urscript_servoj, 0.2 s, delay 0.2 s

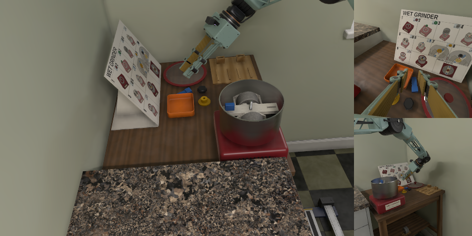R joints -20 77 46 54 68 69, 945 606 134, -24 71 -66, 96 28 -5, 38. Torso joints 242. Camera -89 592 850, 72 6 -69, -1 -100 -10
servoj([-0.3527, 1.3384, 0.8072, 0.9385, 1.1847, 1.2035])
rq_move(200)
set_torso([0.242])

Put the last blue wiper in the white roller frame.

servoj([-0.3493, 1.4395, 0.7166, 0.9782, 1.1631, 1.1738])
